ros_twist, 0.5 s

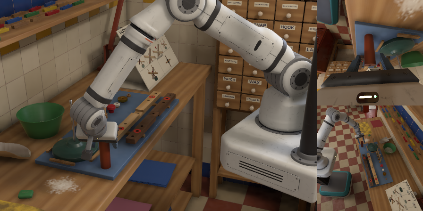R 466 358 897, 34 -54 -77, 84 54 -1, 58. Base. Camera -373 1139 1539, 57 -71 -41, -78 -62 -1

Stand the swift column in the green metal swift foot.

twist: {linear: {x: -0.001, y: 0.002, z: 0.003}, angular: {x: 0.59, y: 0.36, z: 0.00}}
gripper: {position: 0.058}
cmd_vel: {linear: {x: 0.000, y: 0.000}, angular: {z: 0.000}}
